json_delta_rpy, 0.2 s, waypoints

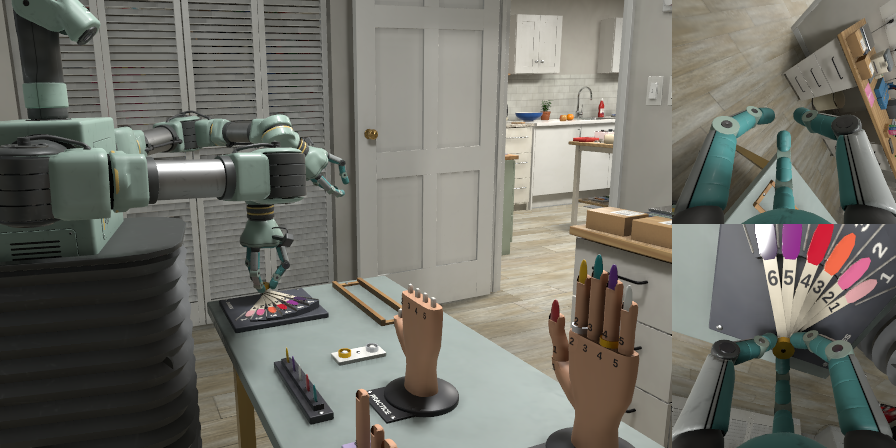R 378 181 804, 0 0 -100, -100 -6 0, 20, tips 0 -17 146, 15 8 146, -17 8 147. L 611 447 971, 71 28 -64, 66 6 75, 26, tips 0 21 146, 18 -11 147, -18 -11 147. Base. Camera 295 -1040 1201, 20 96 -21, 98 -21 -3

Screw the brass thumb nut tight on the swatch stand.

{"right": {"position": {"x": -0.4, "y": 0.8, "z": -0.1}, "rotation": {"roll": -0.1, "pitch": 0.0, "yaw": -34.5}, "grip": 0.04, "thumb": {"thumb_x": 0.0, "thumb_y": 10.3, "thumb_z": -4.7}, "index": {"index_x": -15.8, "index_y": -4.0, "index_z": -7.0}, "middle": {"middle_x": 15.2, "middle_y": -6.9, "middle_z": -7.0}}, "left": {"position": {"x": -0.2, "y": 0.1, "z": 0.2}, "rotation": {"roll": -0.1, "pitch": 0.1, "yaw": 0.1}, "index": {"index_x": 0.1, "index_y": 0.0, "index_z": 0.0}, "middle": {"middle_x": 0.6, "middle_y": -0.6, "middle_z": 0.0}}, "base": {"forward": -0.4, "left": 0.2, "turn_left": 0.0}}
